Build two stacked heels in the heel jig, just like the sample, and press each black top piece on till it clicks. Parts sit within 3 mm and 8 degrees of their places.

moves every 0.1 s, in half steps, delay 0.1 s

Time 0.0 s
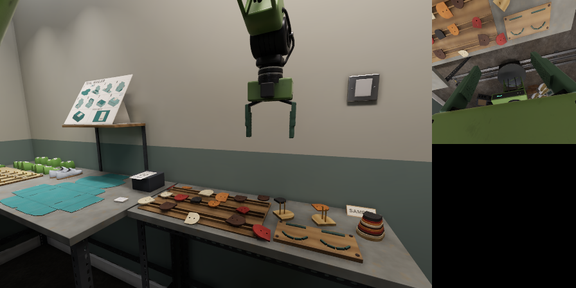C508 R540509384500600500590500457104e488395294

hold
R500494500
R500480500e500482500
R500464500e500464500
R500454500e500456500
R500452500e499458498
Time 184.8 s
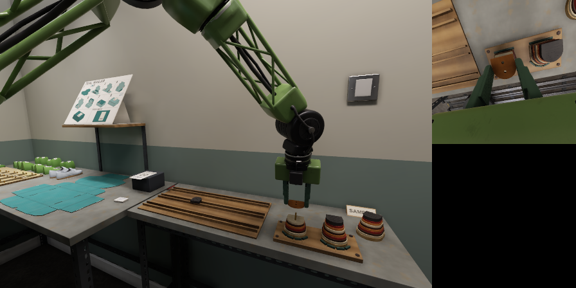C508 R561562387510597522590500457044e472426341

hold
R500508500
R500520500501498502500
R500528500
R499528498
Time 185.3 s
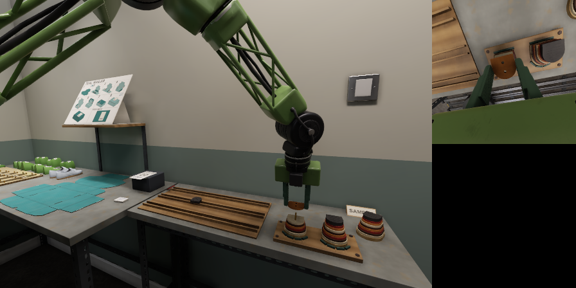C508 R561565387510597522591501457044e474428341

R499522498
R500518500
R500514500
R500514500
R500516500
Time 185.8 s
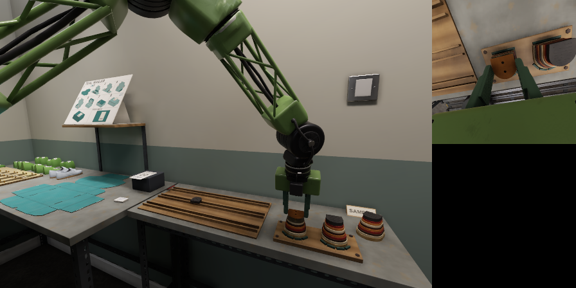C508 R561570387510597522591501458044e476431342

R500516500
R500512500
hold
hold
R500502500501500502511
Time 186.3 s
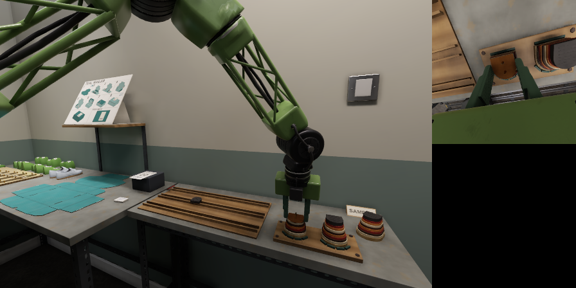C508 R561573387510597522591501458044e477432342

hold
hold
hold
R500500500
R498472501500502500500
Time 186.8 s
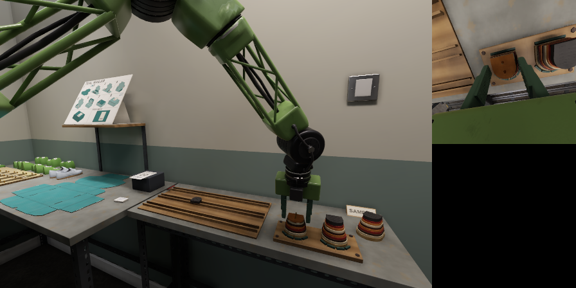C508 R561573387509597523590501457055e477432342

R493448505500506500500
R466444529498522504500
R437456557497538507500
R417482576496546508500
R409500579496550508500
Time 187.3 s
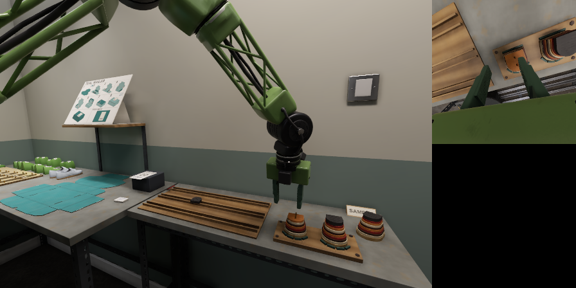C508 R552562395510598519580503440055e465423348

R408512582497550507500
R410510581499548506500
R413510578499546506500
R415512577498546504500
R414510576498546504500
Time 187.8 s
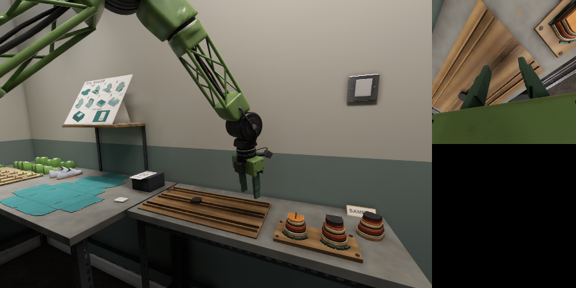C508 R528564417512599512545505411055e452419365

R414510576498546504500
R415510574500546503500
R414512576500544503500
R414510576498546501500
R413512578500548500500
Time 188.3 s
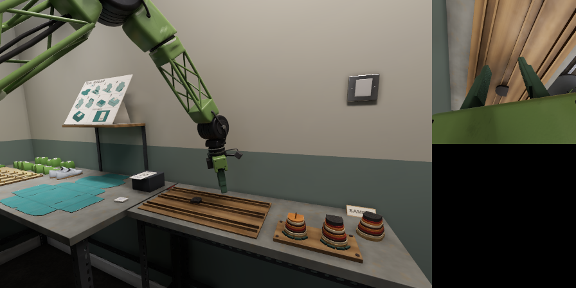C508 R504567437514599505504505400055e438420381

R412510579500548500500
R410512581500548500500
R408512582499548498500
R410512581500548497500
R418510575500544497500
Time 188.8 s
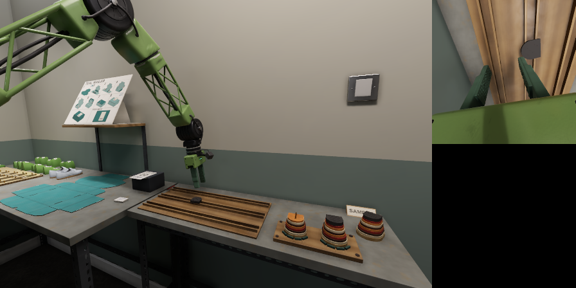C508 R480570459516599498460504409055e423423398

R436508555500534497500
R458506537500522497500
R479502519500512500500
hold
hold
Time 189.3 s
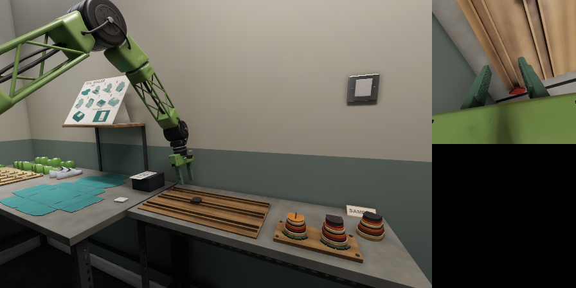C508 R467572471517598494439505421055e417426405

hold
B500501503
B498505514
B495511528
B494516537
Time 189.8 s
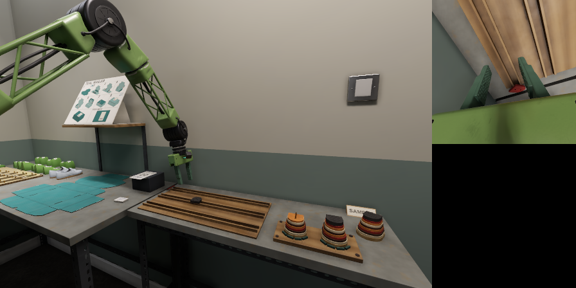C508 R461572474516599495442505419055e410426409

B495514532
B497506516
hold
hold
hold
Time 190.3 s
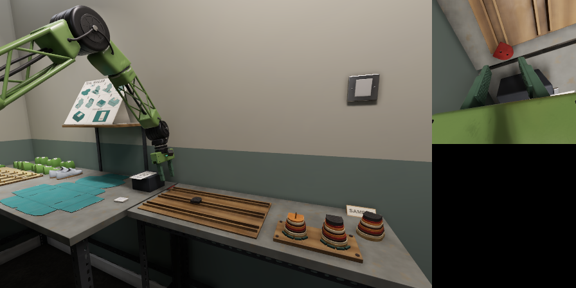C508 R443572485517598496448505415055e399426415

hold
hold
R502516499500500500503
R503530500
R506536501500502500500
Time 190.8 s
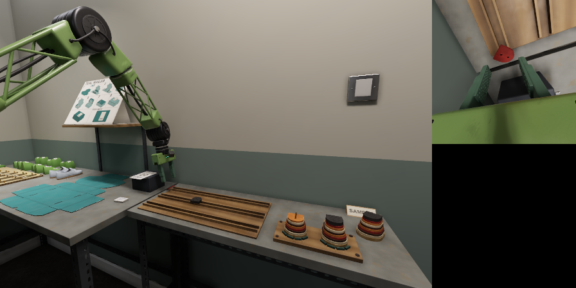C508 R443575485517598495448505415058e400428416

R504532499
R503528498
R504526499
R504518499
R503514500
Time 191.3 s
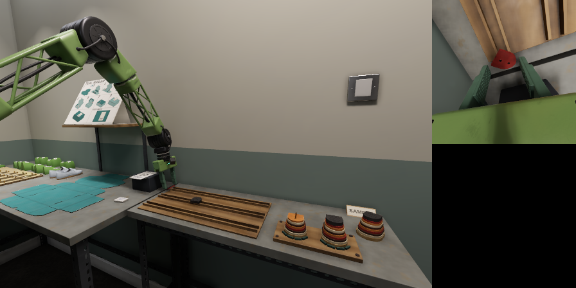C508 R444582485517598495447505415058e402432419

hold
hold
hold
R500500500500500500483
hold
hold
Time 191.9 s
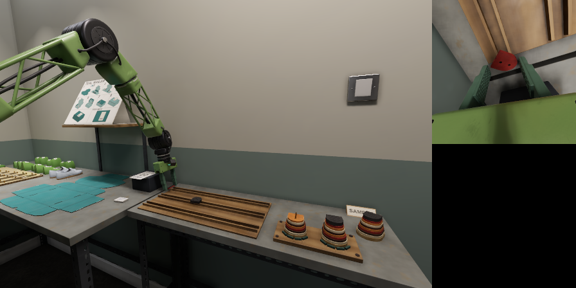C508 R444583485517598496447505415051e402433420

hold
hold
hold
R500486497500496503500
R504462495498492504500
R528450478496484508500
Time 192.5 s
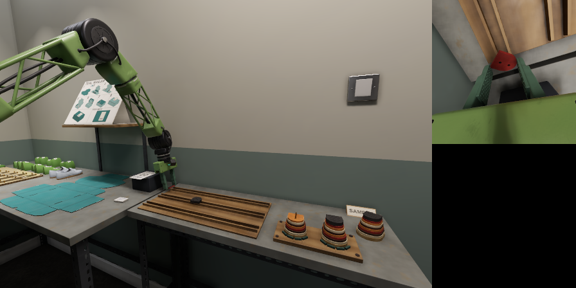C508 R445581484516599495449504414049e402431418

R565458454495474513500
R595470438493468517500
R605478431492466520500
R607482429494466519500
R607484427495466518500
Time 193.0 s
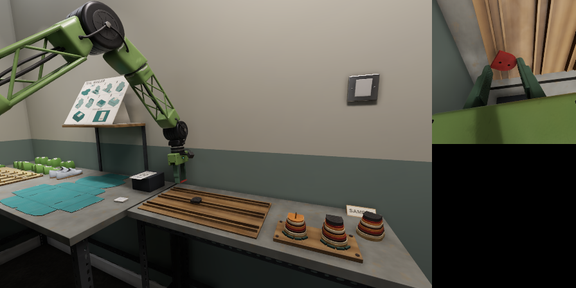C508 R466572470503600492473494404049e420428405

R606484428495464518500
R607486429497464520500
R607486429498464521500
R607484429499464520500
R607482429499466520500
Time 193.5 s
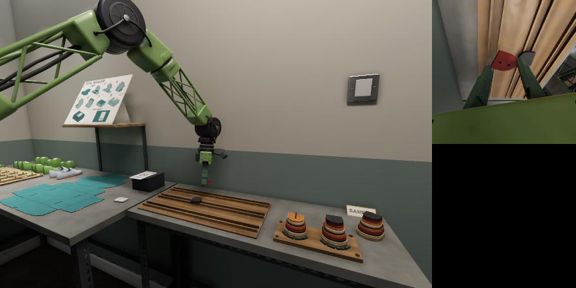C508 R495567450488599489508490401049e441433392

R607484427499466520500
R606486428502466520500
R602484430504468519500
R589486442504472517500
R568490457502478513500
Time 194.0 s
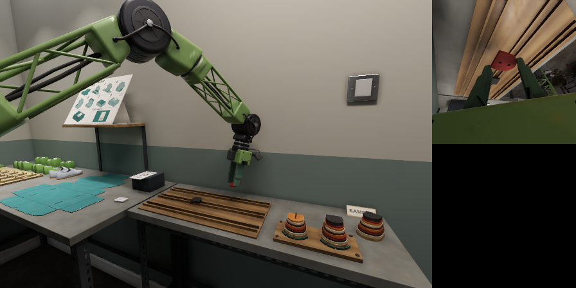C508 R523562431474595485540497408049e461444381

R542494473501486509500
R516498488
hold
hold
hold
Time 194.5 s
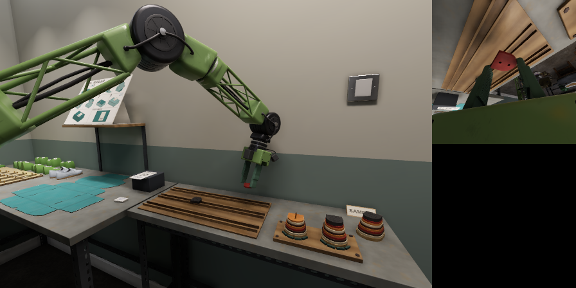C508 R530561426470594484548500412049e465447379

B501499495
B502495481
B502491463
B504488450
B505489449
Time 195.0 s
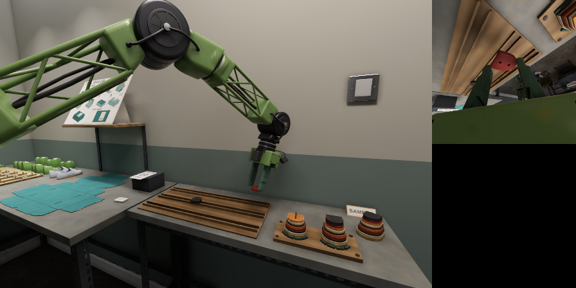C508 R543561410469594486541500409049e477447365

B504491458
B502495475
hold
hold
hold
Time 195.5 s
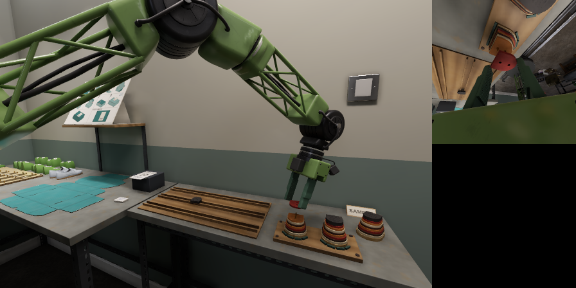C508 R558561386468594490531500405049e485447352

hold
hold
R502514499
R502528496499500498500
R502532496
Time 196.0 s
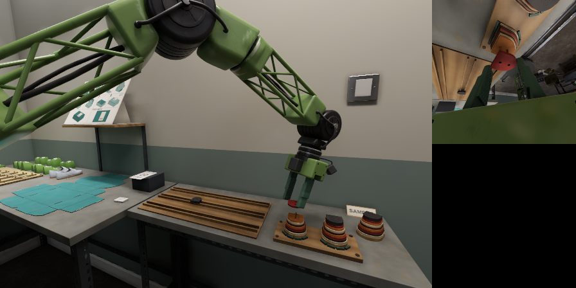C508 R558563387468594489531500405049e486449352

R502524499
R502518499
R500516500
R500516500
R500518500
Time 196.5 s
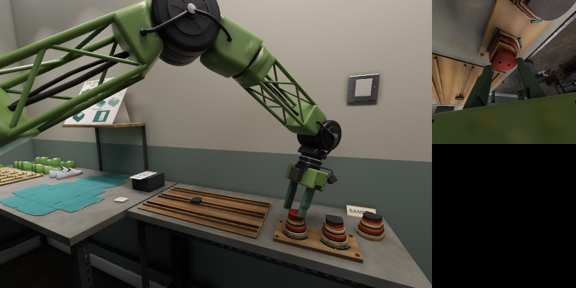C508 R558569386468594489531499405049e488451353

R500512500
hold
hold
R500502500502500499510
R500502500502500499507
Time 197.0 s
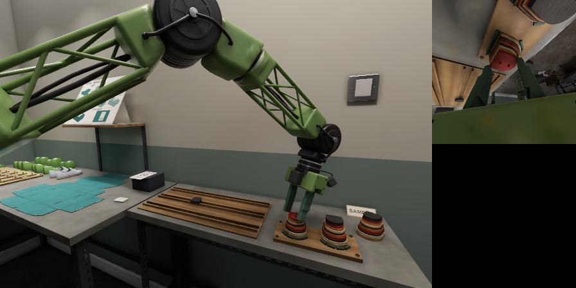C508 R558571386468594489531499405050e488452353

hold
hold
R497484502499502498500
R492458506499504498500
R467450523498510494500
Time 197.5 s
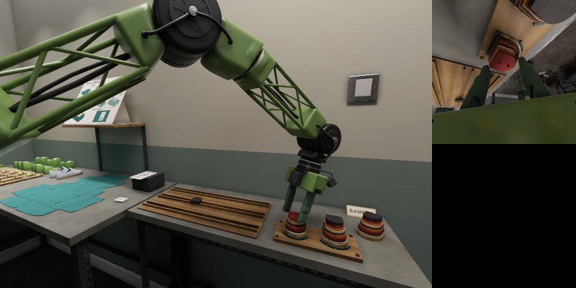C508 R558569386469595489530499405056e486449352

R431468548498518490500
R402488569498522487500
R392504576500524486500
R392510576500526486500
R392512576500526486500
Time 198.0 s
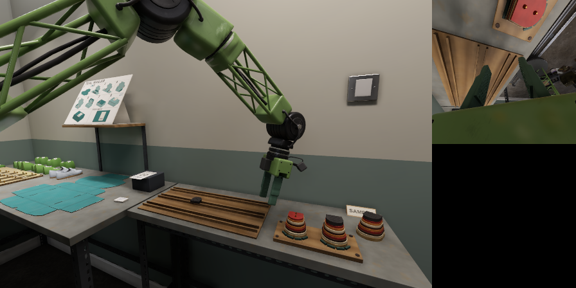C508 R536564402478597493512496401056e468432361

R391512577500526486500
R389512576501526487500
R392512576502526486500
R392512576502526486500
R392512576504524488500
